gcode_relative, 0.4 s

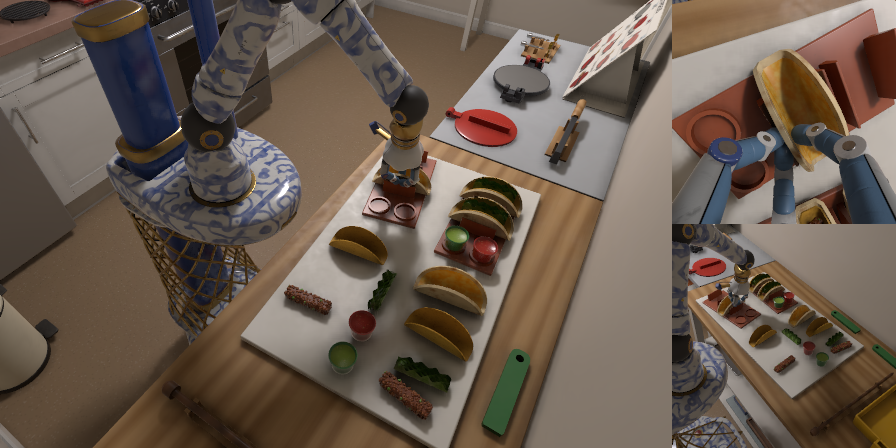R 415 243 74, -8 24 -97, 70 71 12, 6, tips 0 -8 147, 13 9 147, -8 4 147. Base. Camera 715 -507 785, -36 56 -74, 84 55 1

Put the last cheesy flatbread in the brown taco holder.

G91 G1 X1.4 Y-0.9 Z18.6 A-0.3 B0.1 C-0.3 S27.7
M100 (thumb) 0.0 -11.9 0.0
M100 (index) 7.7 3.9 -0.8
M100 (middle) -9.4 5.5 0.2
